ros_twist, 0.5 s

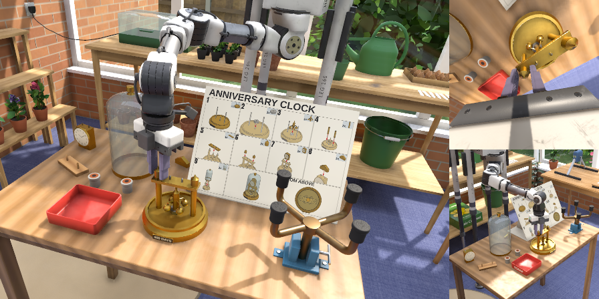R 863 -122 133, 1 -1 -100, 25 97 0, 25. Base. Camera 1404 226 567, -82 -29 -50, -38 92 9

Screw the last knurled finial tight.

twist: {linear: {x: 0.000, y: -0.001, z: 0.001}, angular: {x: 0.00, y: 0.02, z: 2.00}}
gripper: {position: 0.025}
cmd_vel: {linear: {x: 0.000, y: 0.000}, angular: {z: 0.000}}
